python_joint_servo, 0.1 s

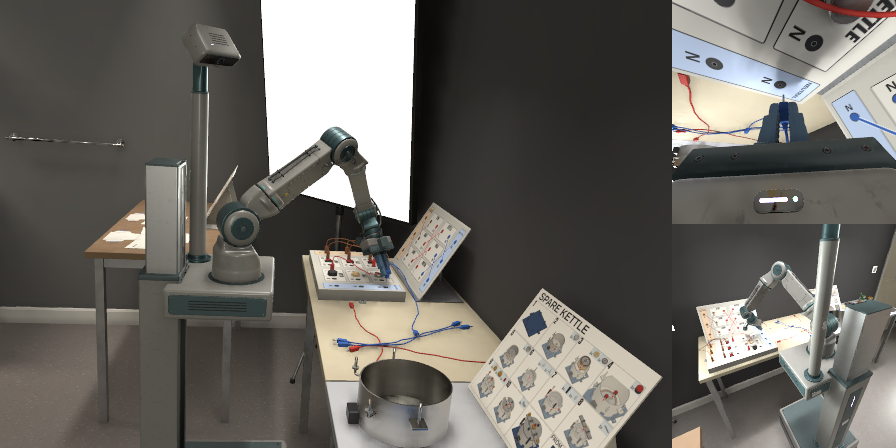R joints -16 47 28 101 -67 63 139, 553 208 92, 32 -47 -83, 82 57 -1, 11. Torso joints 559. Base. Camera 170 -1601 683, 11 97 -23, 99 -9 7
arm.servo_j([-0.278, 0.825, 0.494, 1.757, -1.166, 1.093, 2.429])
arm.gripper.move(0.011)
torso.move(0.559)
base.move(0.000, 0.000, 0.000)

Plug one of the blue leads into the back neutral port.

arm.servo_j([-0.282, 0.834, 0.488, 1.757, -1.172, 1.083, 2.437])
arm.gripper.move(0.000)
